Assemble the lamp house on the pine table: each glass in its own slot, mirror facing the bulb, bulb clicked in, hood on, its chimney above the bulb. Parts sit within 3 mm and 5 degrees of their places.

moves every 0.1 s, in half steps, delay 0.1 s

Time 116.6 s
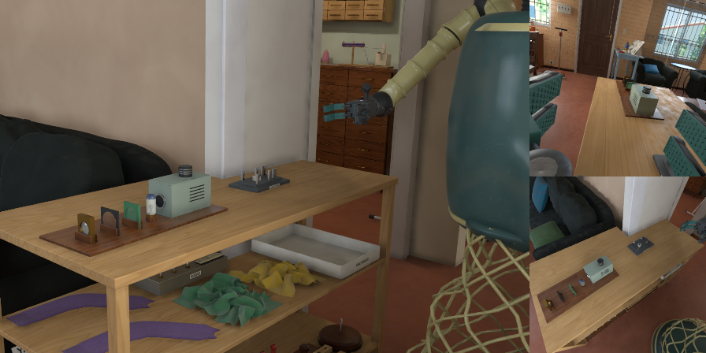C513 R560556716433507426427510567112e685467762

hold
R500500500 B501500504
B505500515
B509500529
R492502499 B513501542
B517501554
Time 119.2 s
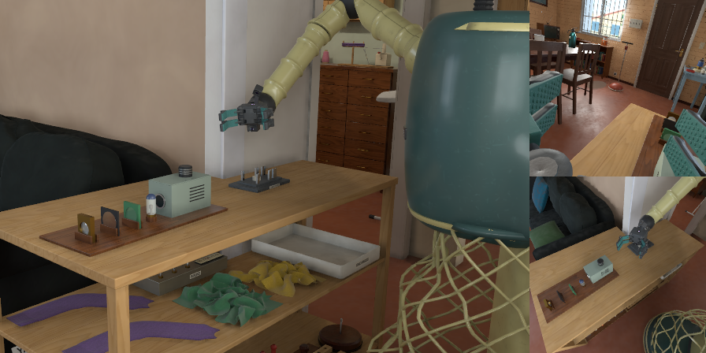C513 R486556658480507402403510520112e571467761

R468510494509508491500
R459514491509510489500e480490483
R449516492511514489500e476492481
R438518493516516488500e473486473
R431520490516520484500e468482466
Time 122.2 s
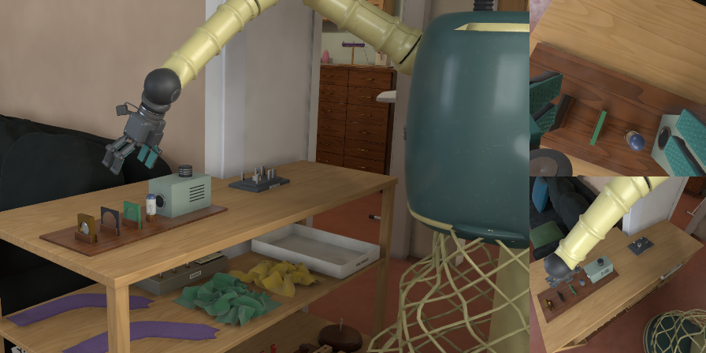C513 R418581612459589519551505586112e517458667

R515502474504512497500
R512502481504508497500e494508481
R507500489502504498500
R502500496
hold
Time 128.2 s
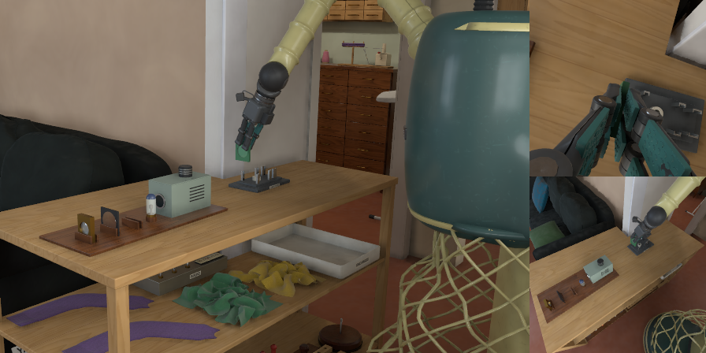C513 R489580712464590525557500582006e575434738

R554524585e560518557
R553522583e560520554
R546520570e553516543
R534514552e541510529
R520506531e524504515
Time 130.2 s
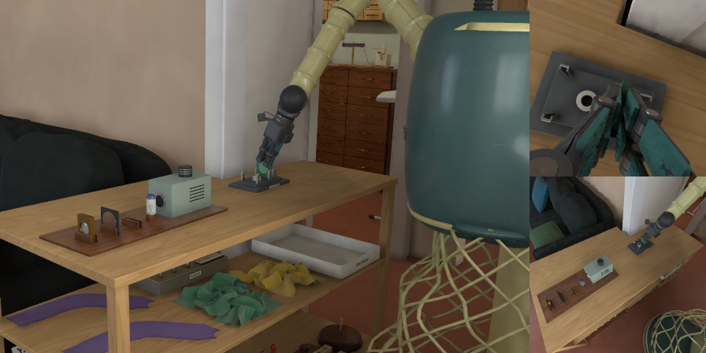C513 R502598736464590525556500583006e587450758

R500504498
hold
hold
R500502500500500500514
R500502500500500500507
hold
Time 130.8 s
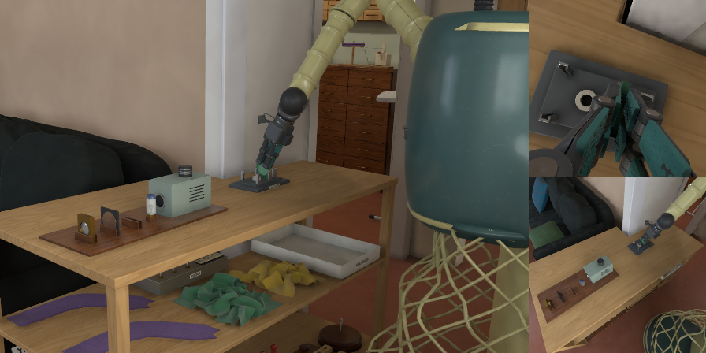C513 R502599736464590525556500583012e586451759

hold
hold
hold
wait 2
R500476498
R497452494
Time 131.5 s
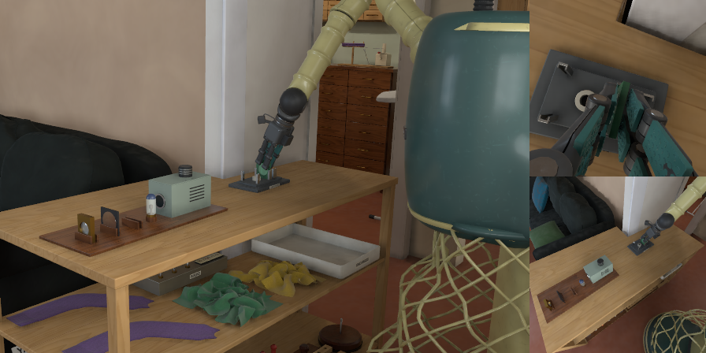C513 R502599736464590525556500583013e587450758

R482442468
R463446439500500500527e467448442
R447456419
R444470413
R444478413
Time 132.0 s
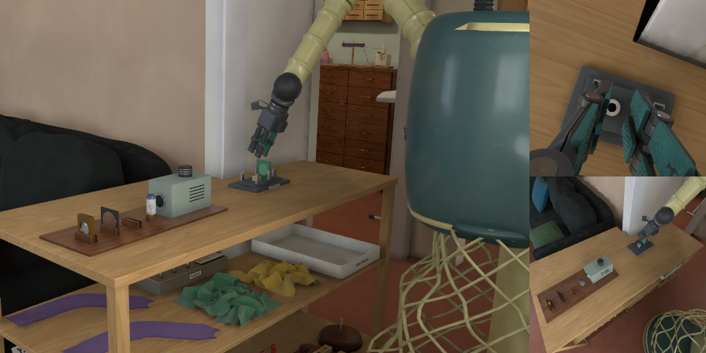C513 R494586722464590525556500583040e578439744

R444482413
R442482409
R442484409
R444486409500500502500e438492430
R442488409e438494428
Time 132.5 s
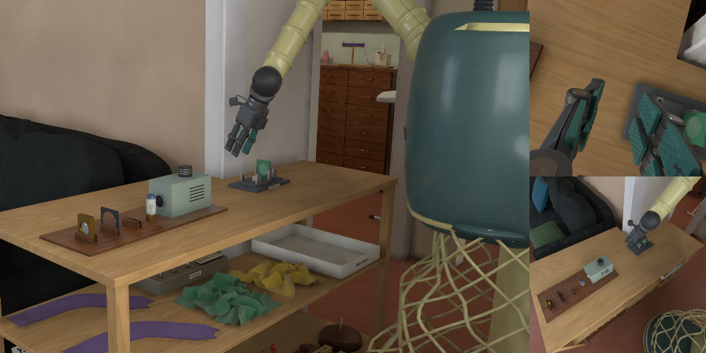C513 R478582697464590525556499583040e560435726

R442490409
R442488410
R442490410
R442492410
R442494409
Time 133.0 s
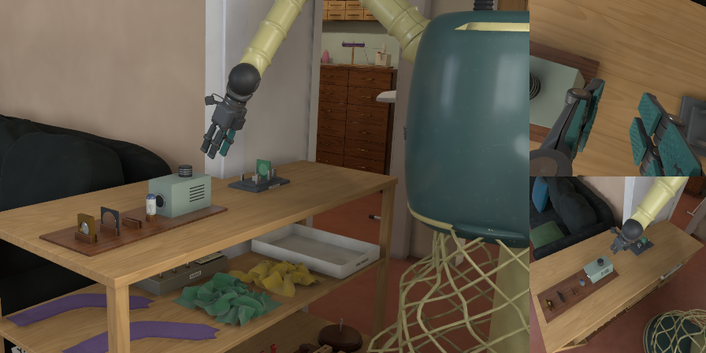C513 R464579675464590525557500582040e547436711

R442494409500500502500
R444494411
R444496411
R442498410
R442500409
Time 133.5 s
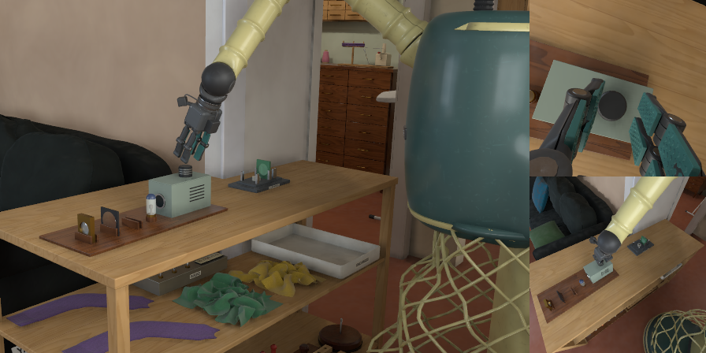C513 R449578650464590526557500582040e534441693

R442500409
R442502409e462530427
R442504410500500502500e463532425
R442502409e464538431
R444506409e464544433
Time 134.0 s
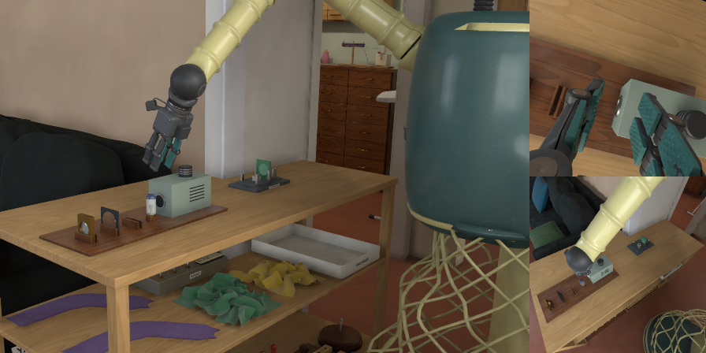C513 R431579623464590526557500582040e520452671

R444508409e466550431
R442510410e466554429
R442514410e468558428
R444518413502500504500e471562426
R446520413e473570426
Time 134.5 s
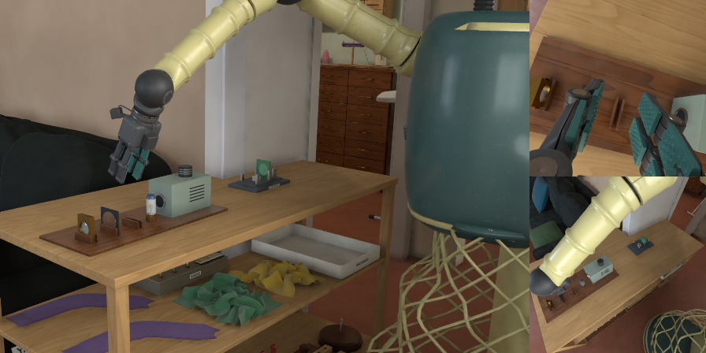C513 R416582598464590526557499582040e511468651

R448526415e477574427
R451530424e480576429
R461530441
R474524461e487554470
R488512482
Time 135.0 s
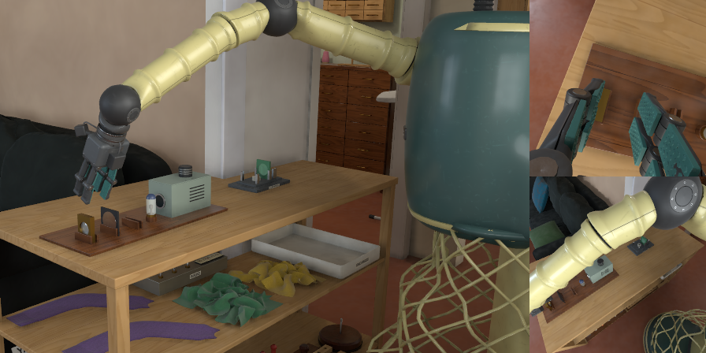C513 R404589579464589526558499582040e507485637

R497504496
hold
hold
R500500504
hold
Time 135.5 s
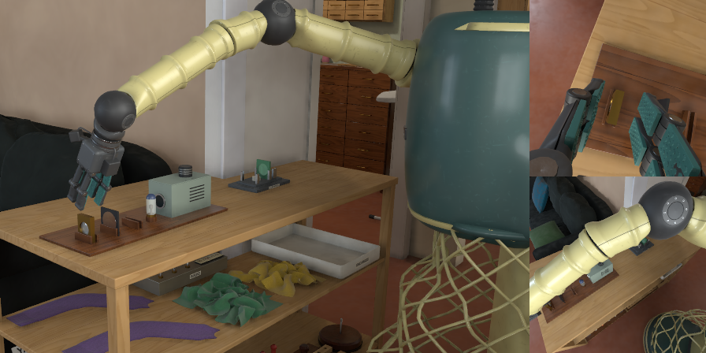C513 R403591576463589526557500582040e506488635

R500508502
R498526502
R498540504
R500544502e488538513
R502540500e486542514
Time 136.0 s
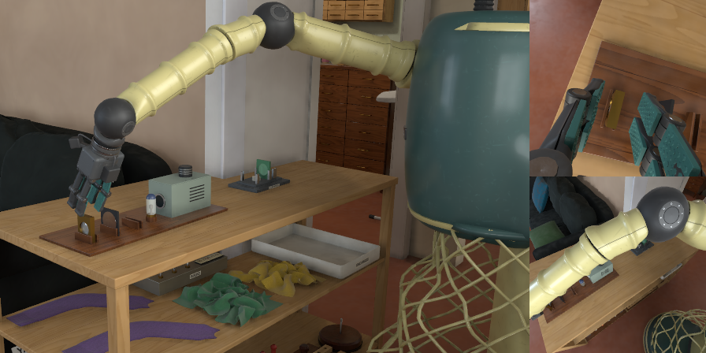C513 R402596577463589526557500582040e505492635

R500534502
R500524498
R500510498
hold
hold
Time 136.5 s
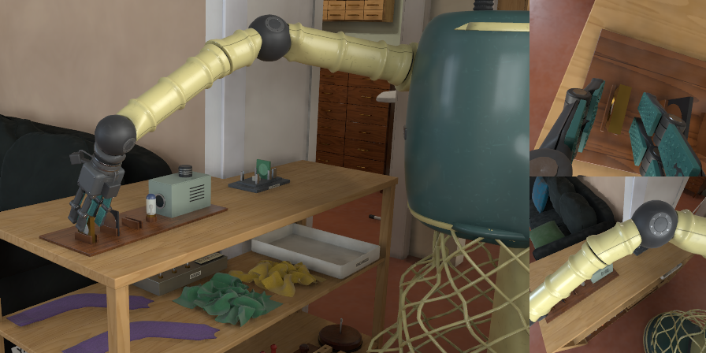C513 R403603577463589526557500582040e503499637

hold
R500498500500500500466
hold
hold
hold
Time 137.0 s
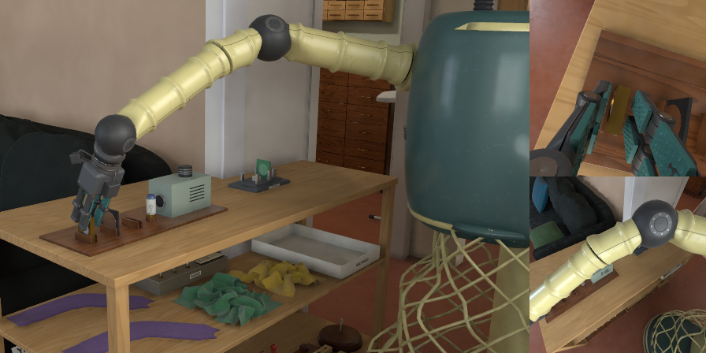C513 R402603577463589526557500582014e503498637

hold
hold
R502488500
R502464498
R507438509
R519422528
